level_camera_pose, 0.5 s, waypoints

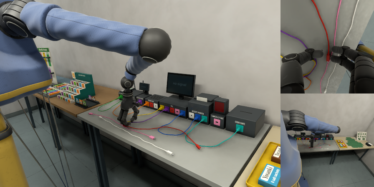R -116 538 1084, -5 100 4, -64 -1 -77, 20, tips 0 -22 156, 15 20 158, -15 20 158. Base. Camera 570, -3 31 95, 100 9 0
R471635521495600504436499423020t500500500i500500500m500500500 B500500500

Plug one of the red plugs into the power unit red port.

R474642519497600502436499423021t500500502i500501502m500501502
